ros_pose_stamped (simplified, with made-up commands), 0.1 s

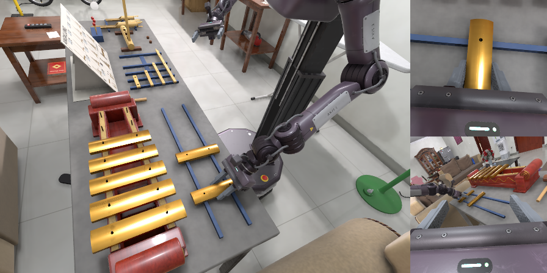R 334 -144 951, 34 94 -7, 88 -34 -33, 110. L 338 492 720, 60 20 -77, 31 -95 0, 42. Base. Camera 485 819 1345, -15 -66 -73, -99 10 11
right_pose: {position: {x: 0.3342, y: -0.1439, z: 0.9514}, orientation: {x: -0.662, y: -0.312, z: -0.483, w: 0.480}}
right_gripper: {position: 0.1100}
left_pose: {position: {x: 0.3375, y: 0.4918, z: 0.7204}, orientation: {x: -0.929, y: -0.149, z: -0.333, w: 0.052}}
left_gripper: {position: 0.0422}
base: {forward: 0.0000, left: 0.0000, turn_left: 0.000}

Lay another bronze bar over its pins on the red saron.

right_pose: {position: {x: 0.3343, y: -0.1437, z: 0.9514}, orientation: {x: -0.662, y: -0.312, z: -0.483, w: 0.480}}
left_pose: {position: {x: 0.3384, y: 0.4918, z: 0.7227}, orientation: {x: -0.930, y: -0.149, z: -0.333, w: 0.052}}
left_gripper: {position: 0.0323}
base: {forward: -0.0002, left: 0.0000, turn_left: 0.000}
